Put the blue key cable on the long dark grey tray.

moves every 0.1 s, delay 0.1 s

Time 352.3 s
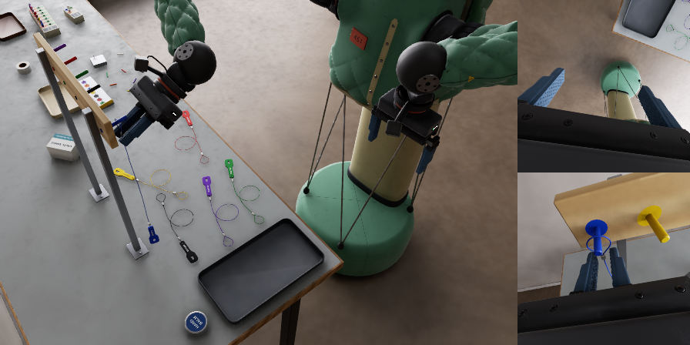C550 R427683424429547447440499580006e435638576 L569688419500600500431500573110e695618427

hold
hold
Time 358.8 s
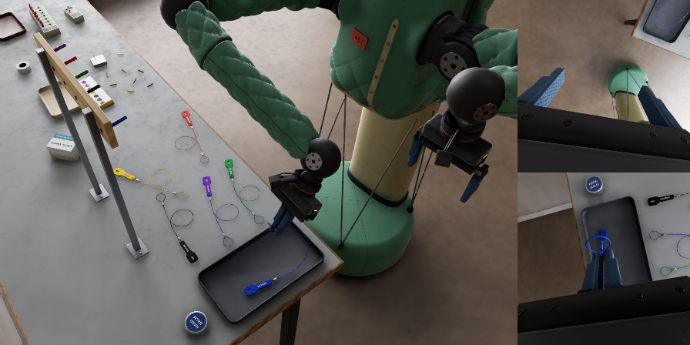C550 R506751409461587471440500580005e452668521 L586688401500600500431500573110e710635425

R475547499509500487500
R475546499509500486500
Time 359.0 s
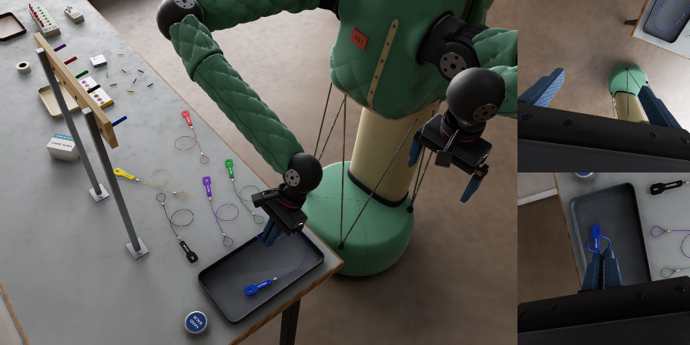C550 R500761408469592477440500580005e449677522 L586688401500600500431500573110e710635425

R476544499510500486500
R477543499510500487500
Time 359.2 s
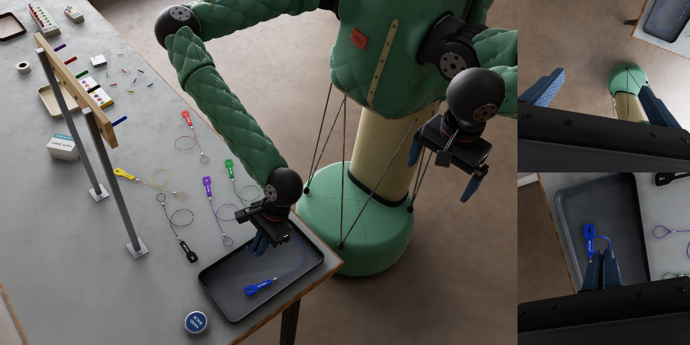C550 R495771407479597485440500580005e447686523 L586688402500600500431500573110e710635425

R481538500509500487500
R484533500509500487500
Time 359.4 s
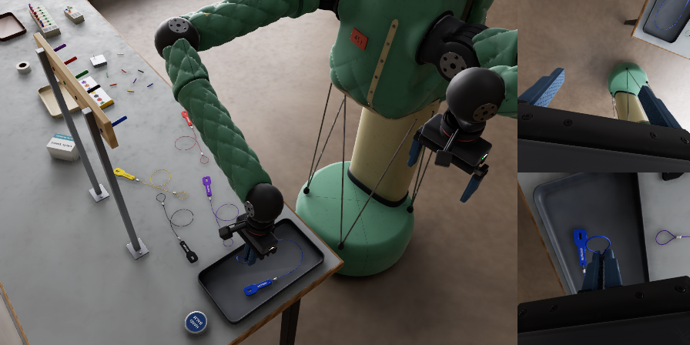C550 R491780407488599491440500580005e446694524 L586688401500600500431500573110e710635425

R487525501508500489500
R492516502505500493500
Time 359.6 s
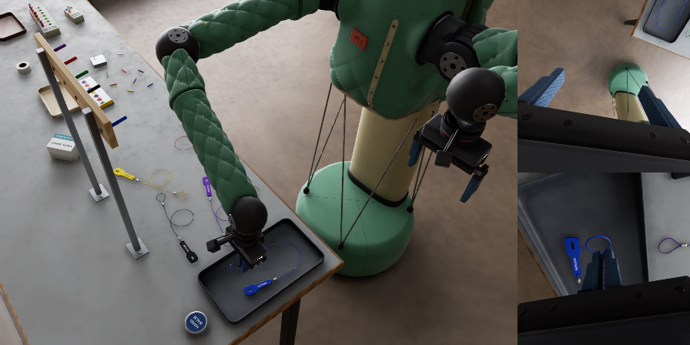C550 R488786407497600498440500580005e446700524 L586688401500600500431500573110e710635425

R497509502502500497500
R499506502
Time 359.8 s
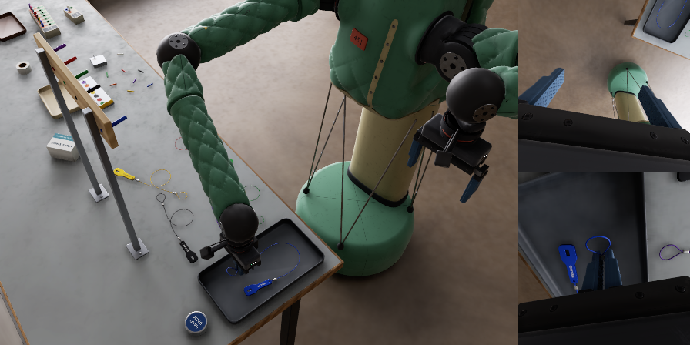C550 R487789407500600500440500580005e446703524 L586688401500600500431500573110e711635425

R500502501
hold
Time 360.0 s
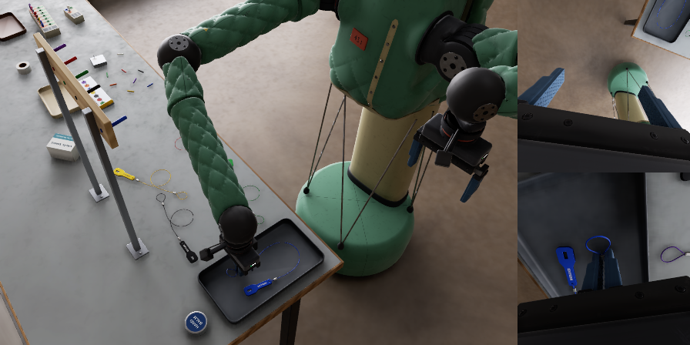C550 R487790407500600500440500580005e446703524 L586687402500600500431500573110e711635425

hold
hold
hold
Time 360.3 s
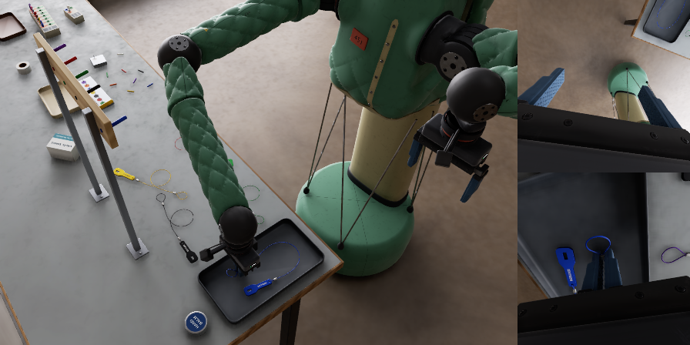C550 R487790407500600500440500580005e446703523 L586688402500600500431500573110e710635425

hold
R500498501
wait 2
R501498501
hold
R500498501500500500528
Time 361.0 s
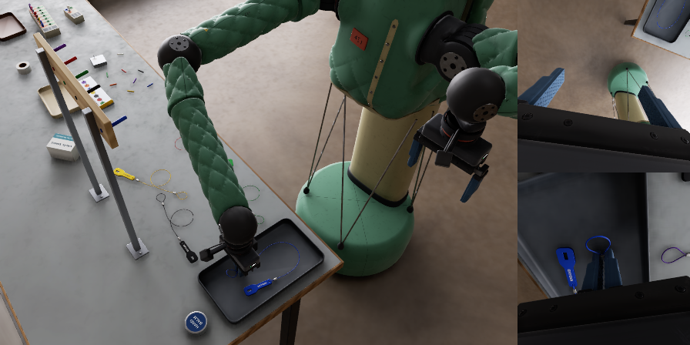C550 R487790407500600500440500580005e446703523 L586688401500600500431500573110e710635425

hold
hold
